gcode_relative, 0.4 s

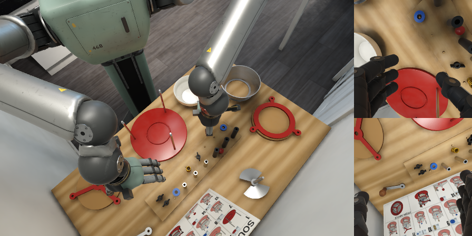R 604 -78 283, 0 1 -100, 0 100 1, 126, tips 0 -75 145, 23 74 147, 0 74 147, -23 74 147. L 468 216 178, -22 8 -97, 91 -33 -24, 54, tips 0 43 145, 23 -29 147, 0 -29 147, -23 -29 147. Base. Camera 745 38 873, -42 10 -90, 37 92 -7

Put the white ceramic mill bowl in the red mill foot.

T2 G91 G1 X-29.1 Y-0.5 Z-17.4 A1.1 B3.5 C0.0 S35.7
T2 M100 (thumb) 0.0 -9.7 0.1
T2 M100 (index) 0.0 3.4 -0.4
T2 M100 (middle) 0.0 3.3 -0.4
T2 M100 (ring) 0.0 3.3 -0.4
